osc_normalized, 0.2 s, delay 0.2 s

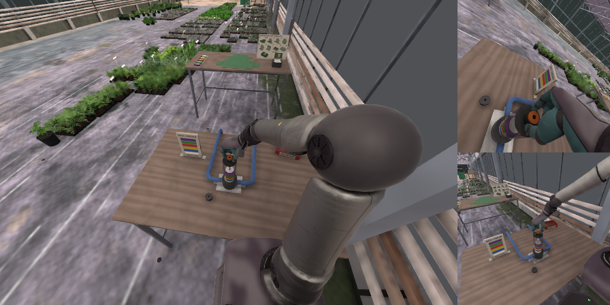R 464 192 233, 0 0 -100, 42 91 0, 13, tips 15 28 124, 15 66 125, 7 45 63, -10 42 56, -22 41 51. Base. Camera 20 161 778, 66 5 -75, 8 -100 0

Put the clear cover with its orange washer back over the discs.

[0.000, 0.003, -0.078, 0.000, 0.000, 0.000, 1.00, 0.000, 0.000, 0.000, 0.000, 0.000, 0.000, 0.000, 0.000, 0.000, 0.000, 0.000, 0.000, 0.000, 0.000, 0.000, 0.000, 0.000, 0.000]
